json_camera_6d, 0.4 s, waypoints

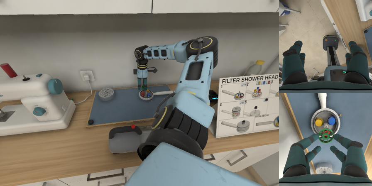R 16 -47 729, -1 77 64, 4 64 -77, 36, tips 19 -25 132, 19 27 131, -19 21 131, -19 -20 131. L -484 87 53, 0 77 64, 44 -58 69, 112, tips 19 66 131, 19 -66 131, -19 -66 131, -19 66 131. Base. Head -64 40. Camera 532, 0 -77 -64
{"right": {"position": [0.016, -0.047, 0.729], "rotation": [0.999, -0.022, 0.035, 0.041, 0.640, -0.767], "gripper": 0.036, "thumb": [0.019, -0.025, 0.132], "index": [0.019, 0.027, 0.131], "middle": [-0.019, 0.021, 0.131], "ring": [-0.019, -0.020, 0.131]}, "left": {"position": [-0.484, 0.087, 0.053], "rotation": [-0.899, -0.281, 0.336, 0.438, -0.576, 0.690], "gripper": 0.112, "thumb": [0.019, 0.066, 0.131], "index": [0.019, -0.066, 0.131], "middle": [-0.019, -0.066, 0.131], "ring": [-0.019, 0.066, 0.131]}, "base": [0.000, 0.000, 0.000], "head": [-1.117, 0.695]}

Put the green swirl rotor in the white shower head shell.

{"right": {"position": [0.028, -0.050, 0.728], "rotation": [0.999, -0.022, 0.035, 0.041, 0.641, -0.767], "gripper": 0.021, "thumb": [0.019, -0.023, 0.131], "index": [0.019, 0.025, 0.131], "middle": [-0.019, 0.021, 0.131], "ring": [-0.019, -0.020, 0.131]}, "left": {"position": [-0.484, 0.087, 0.052], "rotation": [-0.899, -0.282, 0.335, 0.438, -0.577, 0.689], "gripper": 0.112, "thumb": [0.019, 0.066, 0.131], "index": [0.019, -0.066, 0.131], "middle": [-0.019, -0.066, 0.131], "ring": [-0.019, 0.066, 0.131]}, "base": [0.000, 0.000, 0.000], "head": [-1.115, 0.695]}
